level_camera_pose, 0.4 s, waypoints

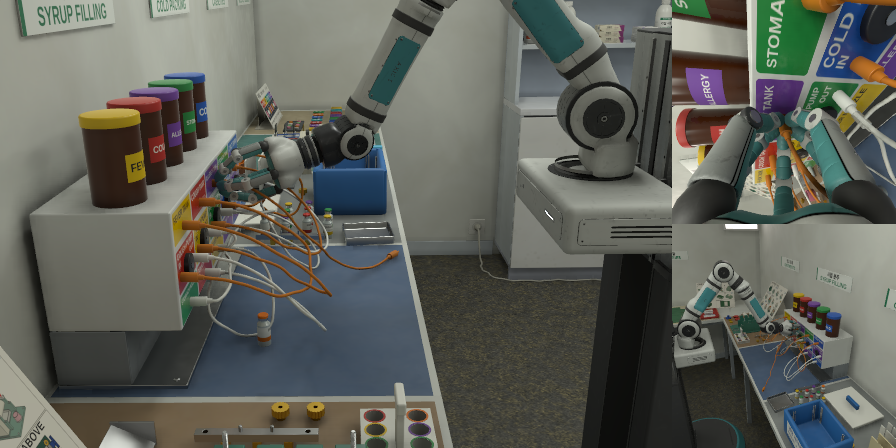R -211 328 1191, -94 27 -21, 34 66 -68, 10, tips 0 -12 146, 13 -3 146, 8 11 146, -8 10 146, -12 -3 145. Base. Camera 1375, -1 33 94, 100 2 0
R447582548406527479534566432010t500500500i500500500m500500500r500500500l500500500 B500500500

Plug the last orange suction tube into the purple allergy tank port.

R451581548406527479534565432037t500487501i512494500m508511500r493511501l488495501
